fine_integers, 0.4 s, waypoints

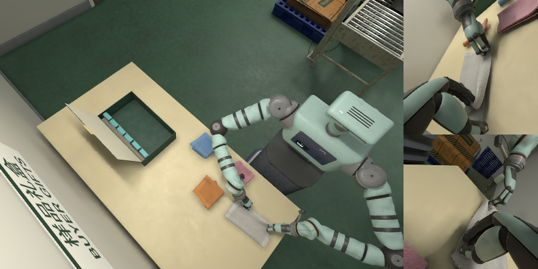R 430 -48 15, 0 1 -100, -1 100 1, 7, tips 13 32 104, 18 49 105, 3 53 104. L 419 140 37, 0 0 -100, -71 71 0, 40, tips 13 -13 104, 18 -65 105, 3 -66 105. Base. Camera 766 -162 1257, -34 -23 -91, -69 72 7
43001,-4819,1489,135,-31404,-121,666,1292,3185,10353,1773,4947,10469,330,5274,10412,41856,14023,3740,-11982,29019,6,3986,1294,-1309,10442,1766,-6523,10511,345,-6587,10530,0,0,0

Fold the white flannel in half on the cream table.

42978,-4916,1272,315,-31369,11,0,1390,4292,9914,1674,4245,10197,329,4884,10299,41988,13928,3720,-11916,29070,-3,3952,1287,-1333,10442,1669,-6523,10511,345,-6573,10476,71,9,-1
